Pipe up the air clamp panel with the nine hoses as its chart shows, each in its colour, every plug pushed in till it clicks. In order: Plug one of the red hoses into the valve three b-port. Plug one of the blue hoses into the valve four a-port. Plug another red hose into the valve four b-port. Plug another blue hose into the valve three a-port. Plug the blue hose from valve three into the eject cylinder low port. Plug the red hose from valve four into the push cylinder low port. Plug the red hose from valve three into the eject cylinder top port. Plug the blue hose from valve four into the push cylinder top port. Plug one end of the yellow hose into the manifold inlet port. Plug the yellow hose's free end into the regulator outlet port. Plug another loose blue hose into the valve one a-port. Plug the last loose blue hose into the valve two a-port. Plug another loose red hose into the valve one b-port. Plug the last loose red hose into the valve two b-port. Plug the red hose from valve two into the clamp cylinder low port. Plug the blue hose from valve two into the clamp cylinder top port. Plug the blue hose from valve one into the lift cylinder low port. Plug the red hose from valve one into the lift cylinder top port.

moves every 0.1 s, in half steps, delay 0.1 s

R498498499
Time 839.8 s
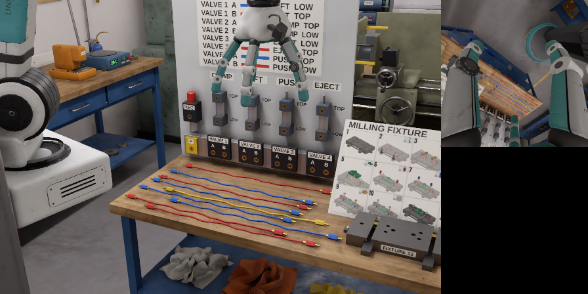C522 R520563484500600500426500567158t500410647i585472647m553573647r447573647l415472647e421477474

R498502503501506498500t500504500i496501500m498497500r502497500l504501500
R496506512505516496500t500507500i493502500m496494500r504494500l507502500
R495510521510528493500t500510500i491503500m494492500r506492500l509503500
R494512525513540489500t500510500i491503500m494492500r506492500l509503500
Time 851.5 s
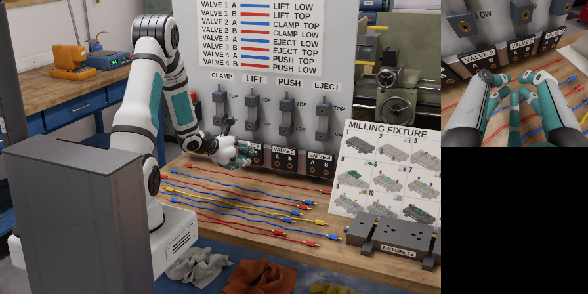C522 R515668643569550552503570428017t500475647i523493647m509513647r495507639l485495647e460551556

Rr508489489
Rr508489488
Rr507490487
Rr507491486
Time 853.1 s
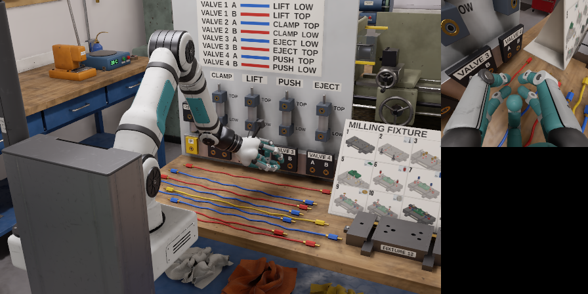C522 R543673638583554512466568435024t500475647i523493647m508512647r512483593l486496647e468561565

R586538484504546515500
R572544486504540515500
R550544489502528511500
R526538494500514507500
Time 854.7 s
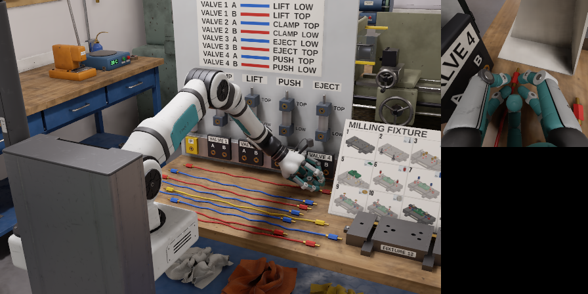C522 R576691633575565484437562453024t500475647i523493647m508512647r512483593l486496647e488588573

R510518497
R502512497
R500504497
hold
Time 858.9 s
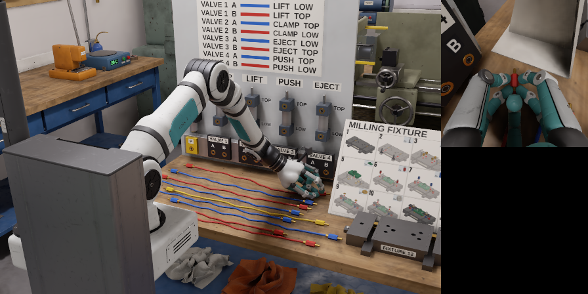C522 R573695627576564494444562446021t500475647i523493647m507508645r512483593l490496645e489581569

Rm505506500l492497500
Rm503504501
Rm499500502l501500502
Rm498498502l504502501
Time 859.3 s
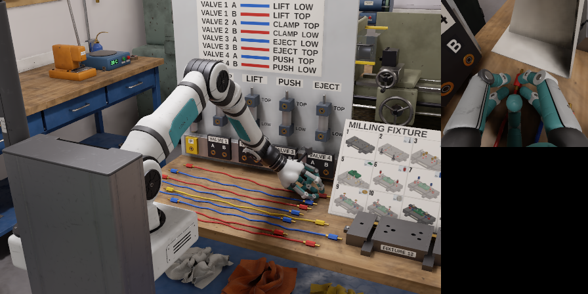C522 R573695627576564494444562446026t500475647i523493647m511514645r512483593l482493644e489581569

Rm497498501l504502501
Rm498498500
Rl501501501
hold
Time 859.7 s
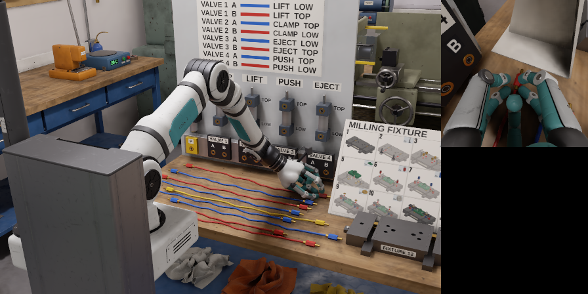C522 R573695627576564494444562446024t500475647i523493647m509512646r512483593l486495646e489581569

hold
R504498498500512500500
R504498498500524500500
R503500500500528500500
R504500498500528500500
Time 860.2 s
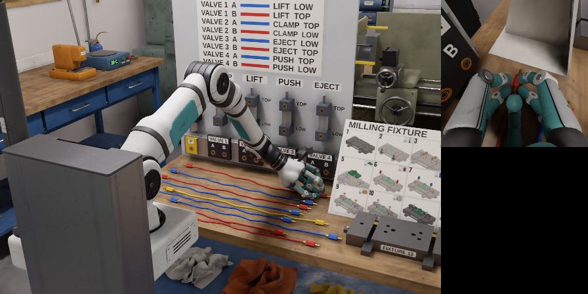C522 R574694627576564488439562450024t500475647i523493647m509512646r512483593l486496647e489584570

R502498497500528500500
R502498497500528500500
R502502497500518500500
R501504498
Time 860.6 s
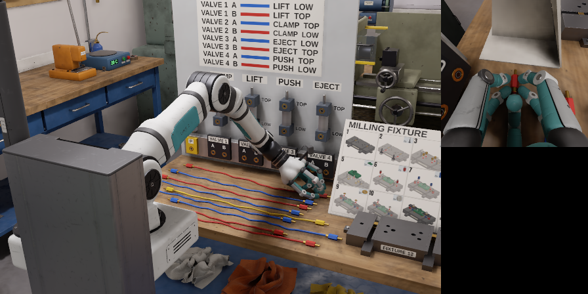C522 R574694626571564472430562464024t500475647i523493647m509512646r512483593l486496647e489592573

R500502497
Rm499500501
Rm498501501l497501501
Rm497502502l497502501
Rm492494497l509506497
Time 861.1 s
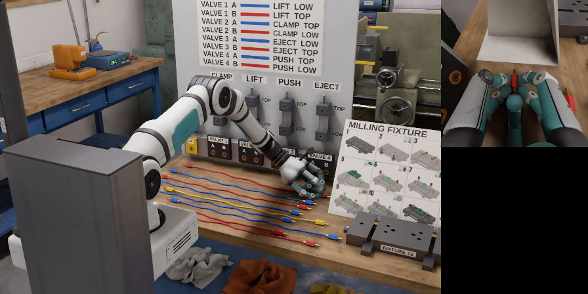C522 R574695626571564470429562466023t500475647i523493647m509510646r512483593l487495646e489593574

Rm488488490l515507490
Rm490490491
Rm491492492l510506492
Rl509507493
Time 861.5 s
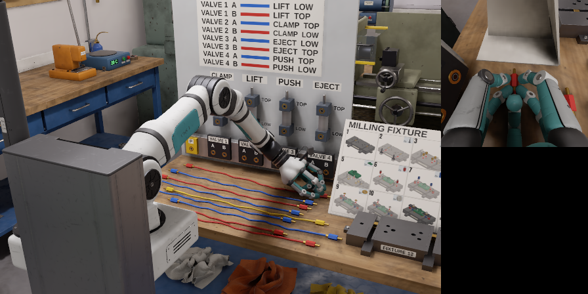C522 R574695626571564470429562466021t500475647i523493647m507507646r512483593l491495645e489593574

Rm491494493
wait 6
R500496497
R500494497
R501492498
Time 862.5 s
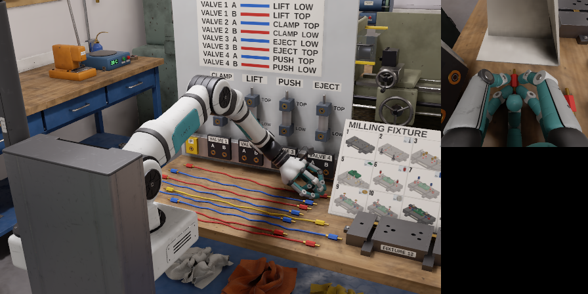C522 R574695626571564470429562466021t500475647i523493647m507508645r512483593l490496645e489593574

R501492498
R500486497
R500478497
R500470497
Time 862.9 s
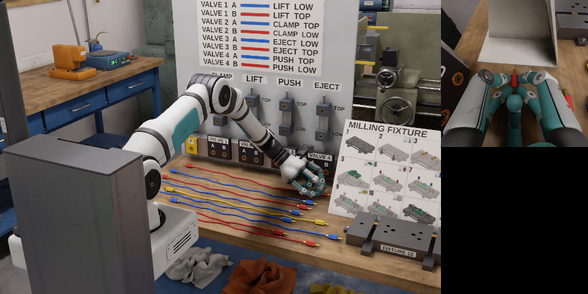C522 R574693626571564470429562466021t500475647i523493647m507508645r512483593l490496645e489592573

R501470498
R500480497
hold
hold
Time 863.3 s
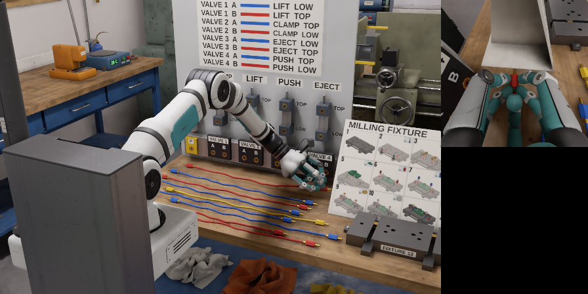C522 R574688626571564470429562466021t500475647i523493647m506508645r512483593l490496645e489588572

hold
R497484498500494503500
R494472498501488506500
R488466499500478510500
R484470501499472514500
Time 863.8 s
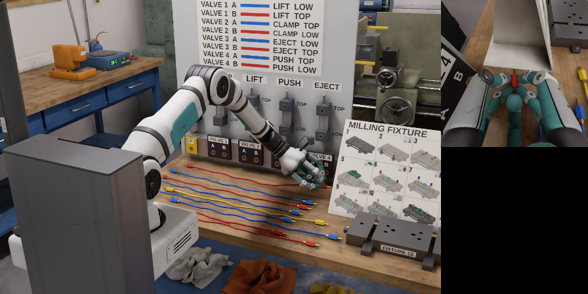C522 R574686626571566473430561463021t500475647i523493647m506508645r512483593l490496645e488584571

R480474503501468516500
R479478502502466514500
R477482501502466514500
R477482501503466512500
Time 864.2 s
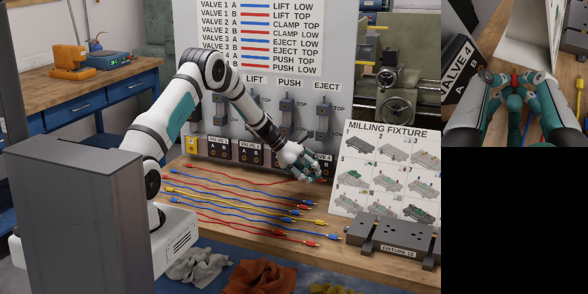C522 R569681628568573489434554447021t500475647i523493647m506508645r512483593l490496645e486572565

R478486503503464512500
R476486505505464511500
R476488505506464509500
R475490504506464509500
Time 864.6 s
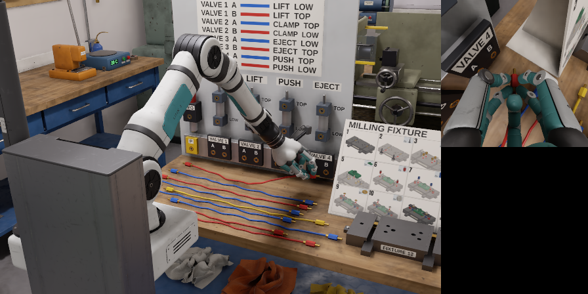C522 R564678629562578508446550433021t500475647i523493647m506508645r512483593l490496645e484563558

R476492505506466509500
R476492505507466508500
R475494507508464506500
R475496507509464504500
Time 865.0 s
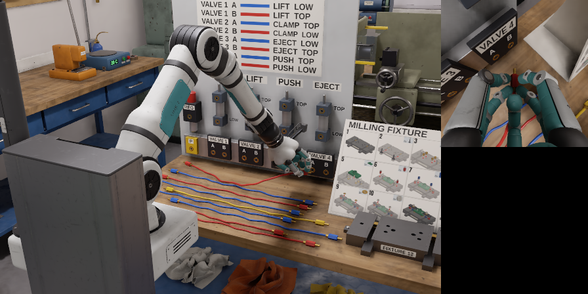C522 R559676632553581526462551423021t500475647i523493647m506508645r512483593l490496645e483557553

R477498508510464503500
R479500509510464503500
R479502512512464504500
R478506513513466502500
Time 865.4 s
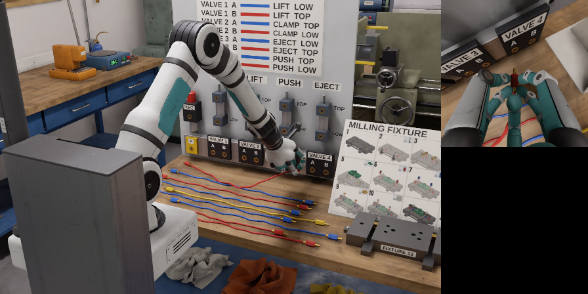C522 R554676634542579545482555419021t500475647i523493647m506508645r512483593l490496645e484554549

R479508515514466501500
R483510517517466497500
R487514518515470496500
R493516520514474498500
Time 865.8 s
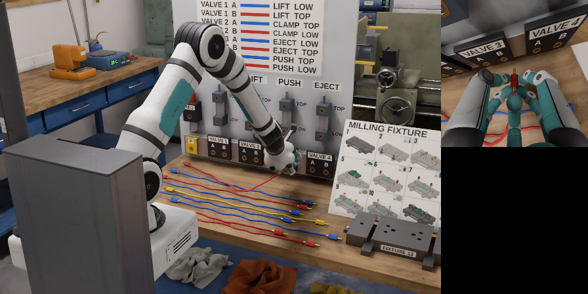C522 R549678639528574561502563423021t500475647i523493647m506508645r512483593l490496645e488555548

R499516522511482498500
R503518520507490498500
R505510514
R504502505
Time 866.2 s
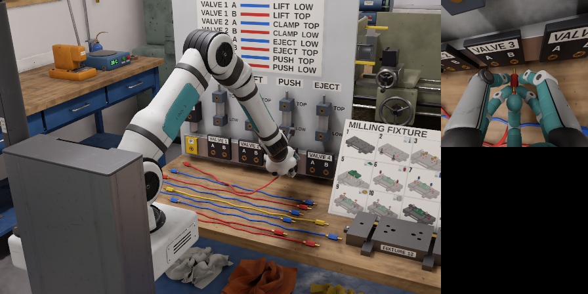C522 R548681644521568570514569429021t500475647i523493647m506508645r512483593l490496645e492560550

hold
R500498497
hold
hold
R504496508
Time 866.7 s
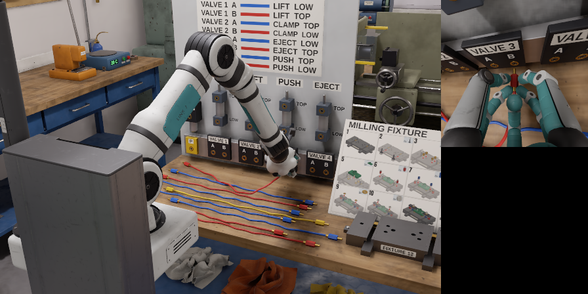C522 R549682645521568570514569429021t500475647i523493647m506508645r512483593l490496645e492561551

R510496517
R508500513
R504502505
R499502502
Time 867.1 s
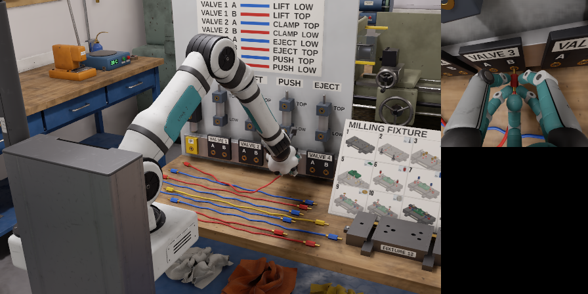C522 R550682647521568570514569429021t500475647i523493647m506508645r512483593l490496645e493563552

R499502502
R500502503
R503500502
R503496502
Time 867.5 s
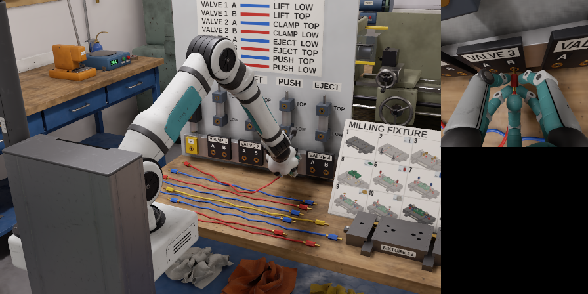C522 R550683648521568570514569429021t500475647i523493647m506508645r512483593l490496645e493564553

R503496502
R500496503
hold
hold
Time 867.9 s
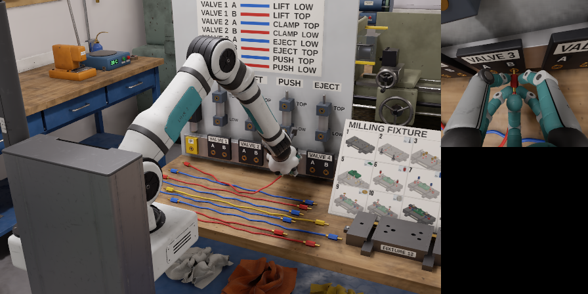C522 R551683649521568570514569429021t500475647i523493647m506509645r512483593l490497645e493564553

hold
R504496505
R507496510
R509494514
R511490515
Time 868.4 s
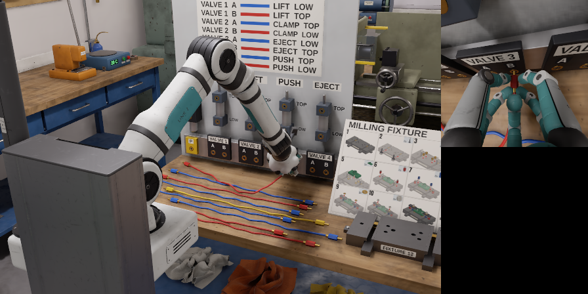C522 R551683649521568570514569429022t500475647i523493647m505510645r512483593l489499645e493565553

R509490514
R511490515m494489493l512502493
R508492516m495488493l513500493
R509494514m496487493
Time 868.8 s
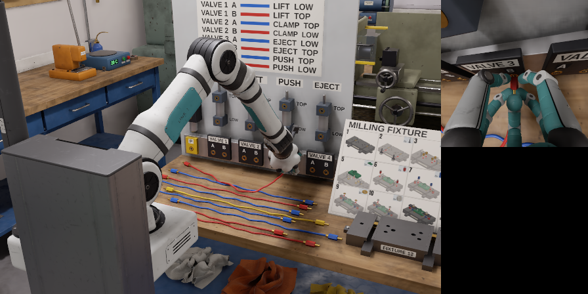C522 R552682651520569570514569429023t500475647i523493647m503513645r512483593l487501645e494565554

R508494513m495488493l513501493
hold
hold
hold
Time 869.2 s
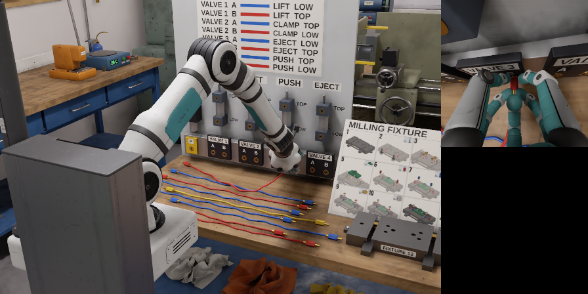C522 R553681652520569570514568429023t500475647i523493647m503513645r512483593l486502645e494565554

hold
R500500500
R496502495
R494504491
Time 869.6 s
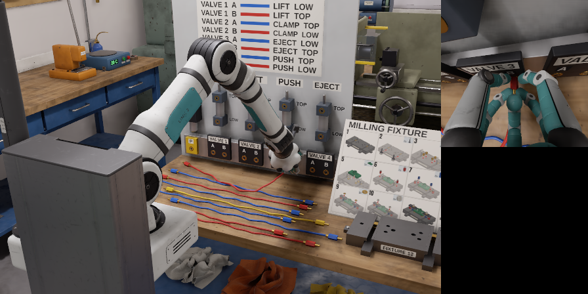C522 R553682652520568570514569429022t500475647i523493647m504511645r512483593l487500645e494565554

R493504490
hold
Rm491494494l509507494
R498498493
